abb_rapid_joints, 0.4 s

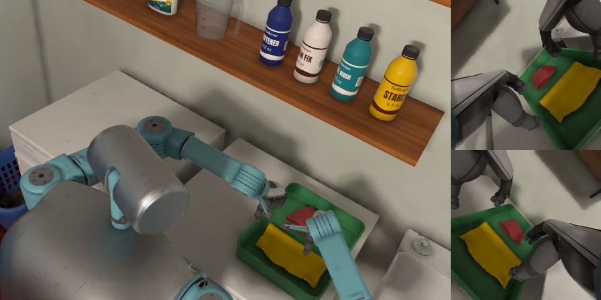R joints 104 71 -89 122 66 -65 47, 508 -288 1017, 6 1 -100, 99 16 6, 70, tips 15 4 124, 21 89 126, 4 89 125. L joints 103 -8 -87 82 53 -85 79, 511 -144 1018, 6 -1 -100, -98 19 -6, 69, tips 15 -4 124, 21 -89 125, 4 -89 125. Torso joints 271. Base. Camera -306 -416 1982, 65 36 -67, 58 -80 14
T_ROB_R: MoveAbsJ [104.3,71.5,-88.7,122.0,66.4,-64.9,46.9], vmax, fine, tool0;
T_ROB_R: g_MoveTo 69.8;
T_ROB_R: Set_thumb [15.2,4.2,124.2];
T_ROB_R: Set_index [21.2,89.0,125.5];
T_ROB_R: Set_middle [3.9,88.9,124.9];
T_ROB_L: MoveAbsJ [102.5,-7.8,-86.8,81.8,53.4,-85.2,79.3], vmax, fine, tool0;
T_ROB_L: g_MoveTo 69.3;
T_ROB_L: Set_thumb [14.9,-4.4,124.5];
T_ROB_L: Set_index [20.8,-88.6,125.2];
T_ROB_L: Set_middle [3.8,-88.8,125.3];
Set_torso [270.9];
Set_base [0.0,0.0,0.0];

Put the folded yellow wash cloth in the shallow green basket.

Stop;
